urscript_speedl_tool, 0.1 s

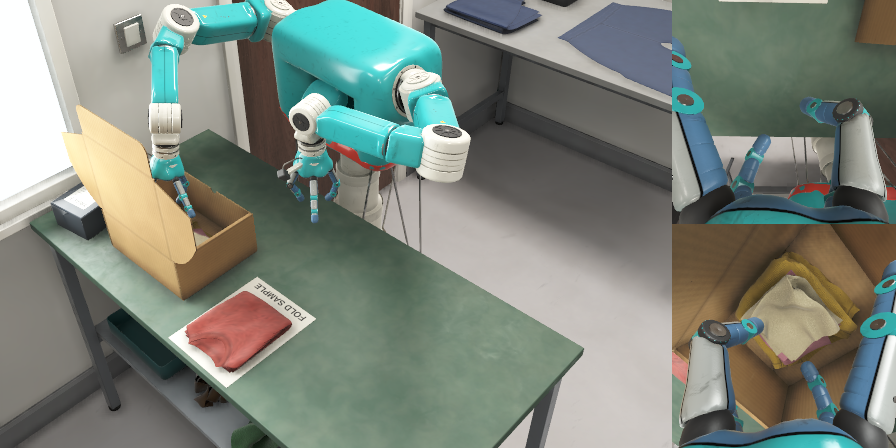R -431 1107 1402, -12 97 -19, 67 22 71, 56, tips 0 -34 123, 96 0 109, 0 35 123, -95 0 110. L -77 1046 1338, -1 100 -1, -100 -1 -3, 45, tips 0 29 123, 96 0 109, 0 -29 123, -94 0 111. Base. Camera 1257, -2 64 76, 100 3 0

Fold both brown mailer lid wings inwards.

speedl(in_tool([0.057, 0.062, -0.107, -0.15, 0.01, 0.01]), a=5) # right
rq_move(143) # right
set_thumb([0.000, 0.000, 0.000]) # right
set_index([0.000, 0.000, 0.000]) # right
set_middle([0.000, 0.000, 0.000]) # right
set_ring([0.000, 0.000, 0.000]) # right
speedl(in_tool([0.000, 0.000, 0.000, 0.00, 0.00, 0.00]), a=5) # left
rq_move(164) # left
set_thumb([0.000, 0.000, 0.000]) # left
set_index([0.000, 0.000, 0.000]) # left
set_middle([0.000, 0.000, 0.000]) # left
set_ring([0.000, 0.000, 0.000]) # left
set_base([0.000, 0.000, 0.00])
